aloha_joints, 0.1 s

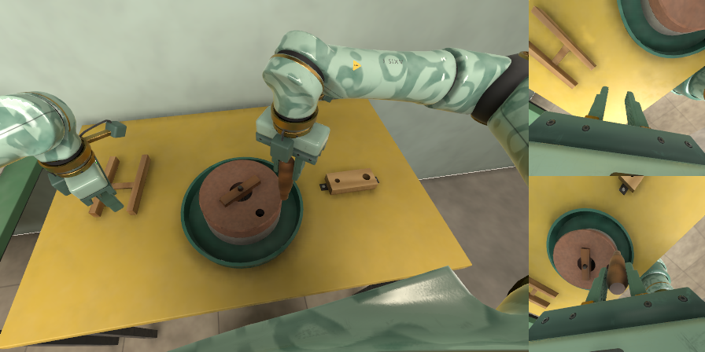R joints 81 38 -80 120 -139 119 -95, 386 -137 1019, 0 -1 -100, -71 -70 1, 31. L joints 75 47 -79 108 111 -109 29, 444 219 966, 0 0 -100, -91 -41 0, 31. Torso joints 378. Base. Head -15 55. Camera 122 -19 1404, 55 -15 -82, -26 -97 0
[1.303, 0.828, -1.379, 1.884, 1.937, -1.911, 0.501, 0.28, 1.422, 0.670, -1.401, 2.092, -2.429, 2.082, -1.660, 0.28, 0.378, 0.000, 0.000, 0.000, -0.264, 0.959]

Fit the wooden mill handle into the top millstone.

[1.301, 0.828, -1.381, 1.885, 1.933, -1.910, 0.503, 0.28, 1.414, 0.532, -1.391, 2.060, -2.465, 2.129, -1.589, 0.00, 0.379, 0.000, 0.000, 0.000, -0.265, 0.959]
